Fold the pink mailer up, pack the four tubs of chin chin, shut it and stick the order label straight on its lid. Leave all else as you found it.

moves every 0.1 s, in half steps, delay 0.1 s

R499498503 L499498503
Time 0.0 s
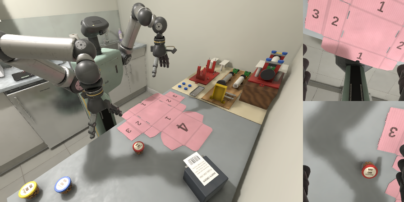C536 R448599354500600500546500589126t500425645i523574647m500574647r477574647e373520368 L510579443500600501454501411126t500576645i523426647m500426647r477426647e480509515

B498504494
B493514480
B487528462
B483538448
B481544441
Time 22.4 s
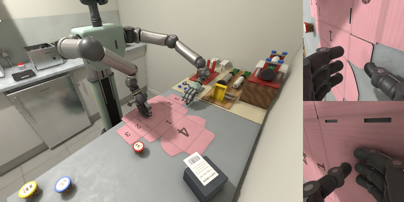C536 R492643415544578457445562555004t500488645i523509646m500509646r477509646e436535398 L556635435442557443540582541030t500525645i523478646m500477647r477477647e538559526

Rr500514505 L495524496
Ri500514504 L495524496
L495516496
Rm500514504 L495506498
Rr500514504
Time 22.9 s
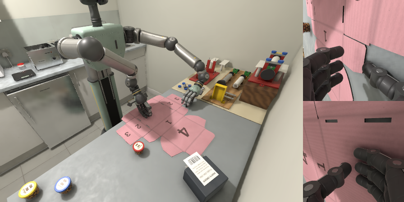C536 R492643415545578457445562555004t500488645i523510647m500510646r477509647e436535398 L555640434442557442540582541027t500522644i523478646m500477647r477477647e537563523

Lt500504501
L495502498t500505502
R495524503 L487498489
R495530503 L481496476499502503500t500506502
R495532503 L482496478
Ri500515504r500516505 L488498486t500504501
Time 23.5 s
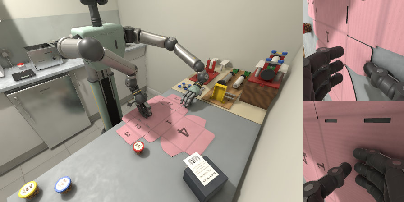C536 R492644415545578456445563555003t500488645i523508646m500508646r477508646e436535398 L554639432441557443540582540030t500525645i523478646m500477647r477477647e536563522

Ri500516504m500516505 L489498488
L490494489
Ri500517505m500517505r500518505 L490490489t500500501
Rm500518505 L487484489t500498500
Ri500518505r500519505 L487480489t500495499
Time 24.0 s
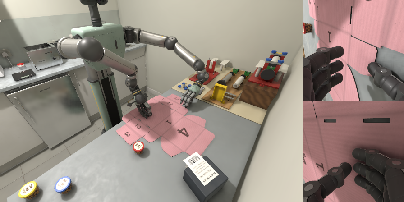C536 R492644415544579457444562555002t500488645i523508646m500508646r477507646e435535398 L553638431441558443540582541037t500531646i523478646m500477647r477477647e537562522

Rm500519505r500520505 L486478487t500492499
Ri500519505 L485480485t500490498
Rr500521505 L485482483t500488498
Ri500520505m500520505 L482482482t500487498
Rr500521505 L479482482t500487498
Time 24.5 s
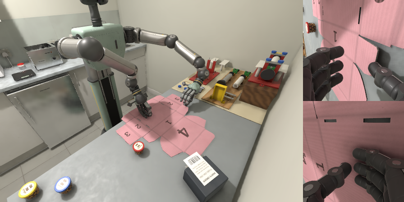C536 R492644415544579457444562555003t500488645i523508646m500508646r477508646e435535398 L552633430442558443541581541036t500531646i523478646m500477647r477477647e537559523

Ri500520505m500520506r500522505 L476486481t500488498
Ri500520505m500521506 L475488479t500490498
Rr500522505 L478492480
Ri500520505r500522505 L482494482t500501502
Ri500521505 L483494484t500506503
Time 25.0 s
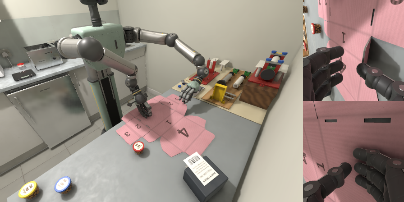C536 R492644415544578456445562555003t500488645i523509646m500509646r477508646e435535398 L549628427441557443540582541018t500513641i523478646m500477647r477477647e538557524

Rm500522505r500523505 L485494485t500510504
L491498491500500500500t500512505
Lt500515505
Rm500522506r500523505 Lt500516505
Ri500521506r500523505 Lt500517504
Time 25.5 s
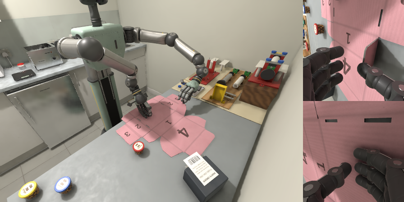C536 R492644415545578456445562555004t500488645i523509646m500509646r477509646e435535398 L547626426441557443540582540020t500515643i523478646m500477647r477477647e538556524

Lt500518504
Lt500519504
Rr500523505 L493510495t500519504
Ri500521505 Lt500518504
Rm500522506 Lt500518504
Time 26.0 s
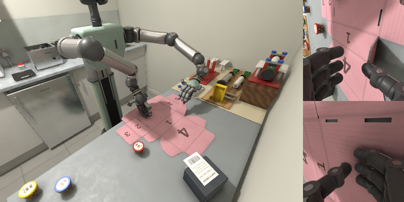C536 R492643415544578456445563555004t500488645i523510647m500509646r477509646e436535398 L548625426441557442541582540027t500522643i523478646m500477647r477477647e538556525

Rr500524506
Lt500517504
hold
Ri500522505r500524505 Lt500516504
Rm500523505
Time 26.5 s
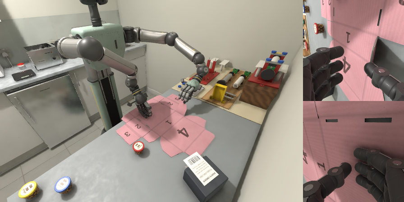C536 R492643415545578456445563555004t500488645i523510647m500509647r477509647e436535398 L548625426442558443541582541030t500525644i523478646m500477647r477477647e538555525

hold
Lt500514503
Lt500513503
L490516489
R496528505r500525505 L509518500504502498500t500512503
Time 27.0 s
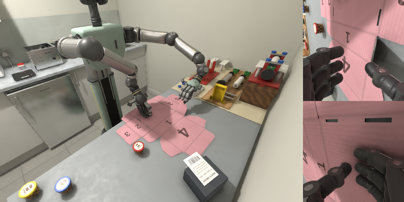C536 R492643415545578456445563555004t500488645i523510647m500510647r477509646e436535398 L549625427442558443541582541031t500526645i523478646m500477647r477477647e538555525

R496522505 L530520509506504495500t500511503
L533530507504502495500t500507502
Ri500520505r500523505 L526542511t500496499
L514548513496500502500t500490498
Ri500519505m500520505r500521505 L506544508494500505500t500490497i500501500m500501500r500501500
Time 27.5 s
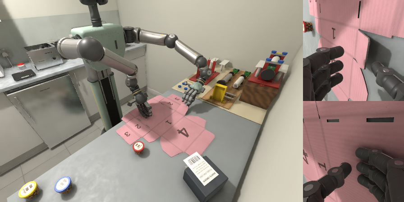C536 R492643414545578456445563555007t500488645i523512647m500512647r477512647e436535398 L555633429442561446544579543040t500534648i523478646m500477647r477477647e536557518

Ri500518505m500519505 L496530497496500505500t500490498i500504500m500505500r500505500
L487512489t500491499
Ri500517505m500518505r500520505 L483500484i500504500m500505500r500505500
L483498484t500494499i500504500m500504500r500504500
Ri500516505m500517505r500519505 L483498484t500498499i500499500m500501500r500501500
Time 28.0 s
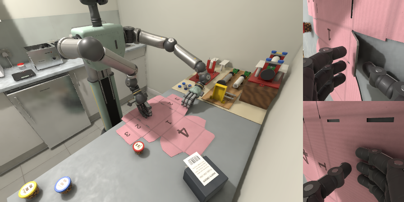C536 R492643414545578456445563555007t500488645i523512647m500512647r477512647e436535398 L554638427441558444542581541022t500522645i523482646m500482647r477482647e534563515

L484498486t500494498i500502499m500503499r500503499
Ri500516504r500519504 L487500489t500499500i500501500m500501500r500501500
Ri500516504m500517504r500519504 L492502493t500496500i500504500m500504500r500504500
Ri500515504r500518504 L494504497t500497501m500504501r500504501
Rm500517504 L496504497t500496500i500504500m500505500r500505500
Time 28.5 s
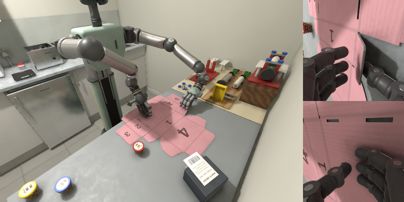C536 R492643414545578456445563555006t500488645i523511647m500511647r477511647e436535398 L551638424441558444542581541014t500518645i523484646m500486647r477486647e534563515

Ri500515504m500516504 L497504499t500496500i500504500m500505500r500505500
L497504499t500495500i500504500m500506499r500506499
Rr500518504 Li500504500m500505500r500505500
Ri500515504 Lt500495500i500504500m500505500r500505500
Rm500516504 Lt500501500i500504500
